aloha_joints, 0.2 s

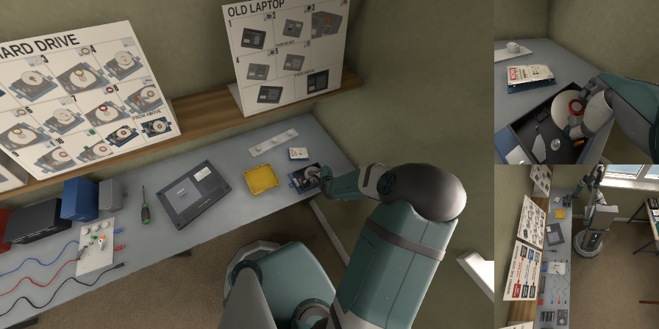R joints -47 50 115 -29 37, 415 431 26, -13 39 -91, 95 32 0, 27, tips 16 18 107, 16 77 107, 6 43 74. Torso joints 629. Base. Head 68 62. Camera -36 233 801, 18 43 -88, 93 -38 0
[-0.824, 0.869, 2.015, -0.502, 0.648, 0.28, 0.016, 0.018, 0.107, 0.016, 0.077, 0.107, 0.006, 0.043, 0.074, 0.629, 0.000, 0.000, 0.000, 1.185, 1.083]

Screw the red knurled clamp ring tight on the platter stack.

[-0.824, 0.861, 2.006, -0.467, 0.609, 0.28, 0.015, 0.018, 0.106, 0.016, 0.077, 0.107, 0.006, 0.043, 0.074, 0.629, 0.000, 0.000, 0.000, 1.184, 1.082]
